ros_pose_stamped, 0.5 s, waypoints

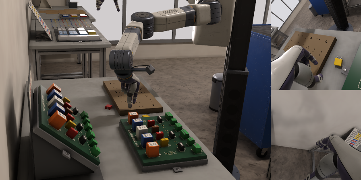R 614 -64 327, 0 0 -100, 100 0 0, 96, tips 15 -12 123, 21 106 124, 4 106 125, -13 107 122, -28 104 102. L 345 627 59, 1 0 -100, 14 99 0, 16, tips 15 -25 124, 15 -69 125, 6 -43 71, -10 -40 65, -21 -39 59. Base. Camera 149 1815 554, 14 -93 -35, -99 -17 4
right_pose: {position: {x: 0.6140, y: -0.0638, z: 0.3272}, orientation: {x: -0.707, y: -0.707, z: 0.000, w: 0.000}}
right_gripper: {position: 0.0960}
right_thumb: {thumb_x: 0.0149, thumb_y: -0.0120, thumb_z: 0.1231}
right_index: {index_x: 0.0211, index_y: 0.1056, index_z: 0.1242}
right_middle: {middle_x: 0.0039, middle_y: 0.1063, middle_z: 0.1253}
right_ring: {ring_x: -0.0125, ring_y: 0.1067, ring_z: 0.1216}
right_little: {little_x: -0.0281, little_y: 0.1044, little_z: 0.1022}
left_pose: {position: {x: 0.3447, y: 0.6267, z: 0.0594}, orientation: {x: 0.070, y: 0.998, z: 0.001, w: 0.005}}
left_gripper: {position: 0.0165}
left_thumb: {thumb_x: 0.0150, thumb_y: -0.0248, thumb_z: 0.1243}
left_index: {index_x: 0.0150, index_y: -0.0691, index_z: 0.1254}
left_middle: {middle_x: 0.0063, middle_y: -0.0435, middle_z: 0.0713}
left_ring: {ring_x: -0.0098, ring_y: -0.0402, ring_z: 0.0650}
left_little: {little_x: -0.0214, little_y: -0.0388, little_z: 0.0586}
base: {forward: 0.0000, left: 0.0000, turn_left: 0.000}

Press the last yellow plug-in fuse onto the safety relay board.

right_pose: {position: {x: 0.6137, y: -0.0639, z: 0.3271}, orientation: {x: -0.707, y: -0.707, z: 0.000, w: 0.000}}
left_pose: {position: {x: 0.3451, y: 0.6266, z: 0.0763}, orientation: {x: 0.070, y: 0.998, z: 0.001, w: 0.005}}
left_gripper: {position: 0.0162}
left_thumb: {thumb_x: 0.0151, thumb_y: -0.0246, thumb_z: 0.1243}
left_index: {index_x: 0.0148, index_y: -0.0687, index_z: 0.1254}
left_middle: {middle_x: 0.0064, middle_y: -0.0435, middle_z: 0.0735}
left_ring: {ring_x: -0.0098, ring_y: -0.0406, ring_z: 0.0658}
left_little: {little_x: -0.0214, little_y: -0.0388, little_z: 0.0596}
base: {forward: 0.0000, left: 0.0001, turn_left: 0.000}
